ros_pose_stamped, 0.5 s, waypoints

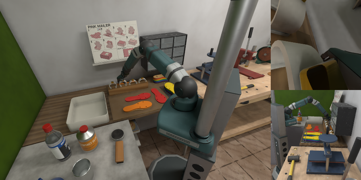R 708 -269 932, -2 -22 -97, 99 -11 0, 61, tips 15 -5 125, 15 97 126, 6 43 66. Base. Camera -36 608 1581, 47 -70 -54, -85 -52 -6
pose: {position: {x: 0.7078, y: -0.2686, z: 0.9325}, orientation: {x: 0.739, y: 0.664, z: -0.083, w: 0.077}}
gripper: {position: 0.0607}
thumb: {thumb_x: 0.0146, thumb_y: -0.0054, thumb_z: 0.1247}
index: {index_x: 0.0146, index_y: 0.0972, index_z: 0.1262}
middle: {middle_x: 0.0061, middle_y: 0.0434, middle_z: 0.0664}
base: {forward: 0.0000, left: 0.0000, turn_left: 0.000}

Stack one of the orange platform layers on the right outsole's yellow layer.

pose: {position: {x: 0.7064, y: -0.2685, z: 0.9684}, orientation: {x: 0.739, y: 0.664, z: -0.083, w: 0.077}}
gripper: {position: 0.0436}
thumb: {thumb_x: 0.0148, thumb_y: 0.0051, thumb_z: 0.1265}
index: {index_x: 0.0149, index_y: 0.0870, index_z: 0.1280}
middle: {middle_x: 0.0061, middle_y: 0.0444, middle_z: 0.0634}
base: {forward: -0.0003, left: 0.0000, turn_left: 0.000}
